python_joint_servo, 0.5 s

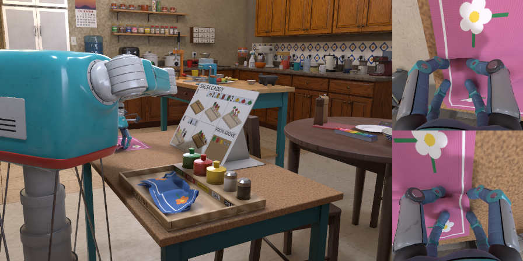R joints 88 10 -85 70 -88 84 69, 428 31 795, -9 -9 -99, -99 -11 10, 49, tips 0 -34 123, 29 0 122, 0 29 122, -28 0 122. L joints 84 38 -88 74 -96 77 -28, 557 196 797, 7 14 -99, 13 -98 -13, 40, tips 0 27 124, 26 0 123, 0 -26 123, -26 0 124. Torso joints 379. Base. Camera -763 -838 1183, 89 39 -21, 41 -91 1
right.servo_j([1.539, 0.179, -1.477, 1.219, -1.543, 1.461, 1.213])
right.gripper.move(0.049)
right.move_thumb(0.000, -0.034, 0.123)
right.move_index(0.029, 0.000, 0.122)
right.move_middle(0.000, 0.029, 0.122)
right.move_ring(-0.028, 0.000, 0.122)
left.servo_j([1.458, 0.667, -1.530, 1.299, -1.675, 1.341, -0.494])
left.gripper.move(0.040)
left.move_thumb(0.000, 0.027, 0.124)
left.move_index(0.026, 0.000, 0.123)
left.move_middle(0.000, -0.026, 0.123)
left.move_ring(-0.026, 0.000, 0.124)
torso.move(0.379)
base.move(0.000, 0.000, 0.000)

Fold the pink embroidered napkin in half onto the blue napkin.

right.servo_j([1.532, 0.145, -1.472, 1.174, -1.526, 1.462, 1.183])
right.gripper.move(0.039)
right.move_thumb(0.000, -0.027, 0.122)
right.move_index(0.026, 0.000, 0.122)
right.move_middle(0.000, 0.026, 0.122)
right.move_ring(-0.025, 0.000, 0.122)
left.servo_j([1.456, 0.669, -1.537, 1.322, -1.672, 1.359, -0.478])
left.gripper.move(0.029)
left.move_thumb(0.000, 0.022, 0.122)
left.move_index(0.020, 0.000, 0.121)
left.move_middle(0.000, -0.020, 0.121)
left.move_ring(-0.019, 0.000, 0.122)
